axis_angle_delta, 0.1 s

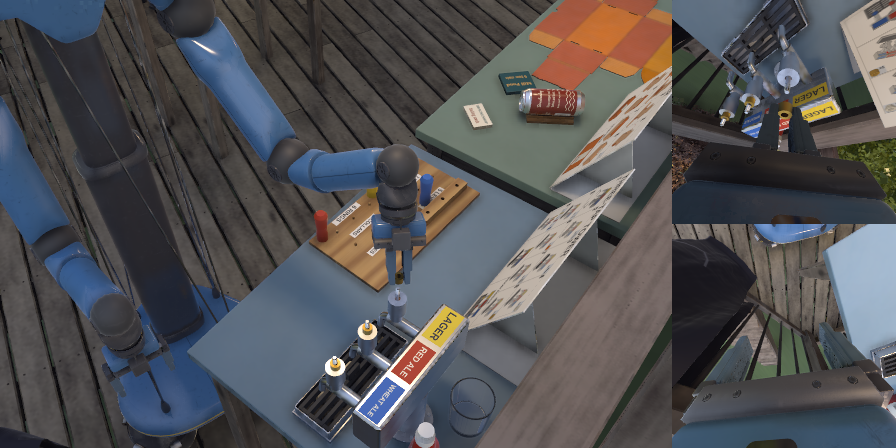R 477 -165 151, 0 0 -100, 0 100 0, 94. L 663 322 322, 35 -20 -91, 49 87 0, 18. Base. Camera 1244 -154 1341, -56 33 -76, 54 84 -4

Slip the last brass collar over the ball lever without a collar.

right position: 0.0 0.0 0.0
left position: 0.0 0.0 -0.8; gripper: 1.5
base: 0.0 0.0 0.0
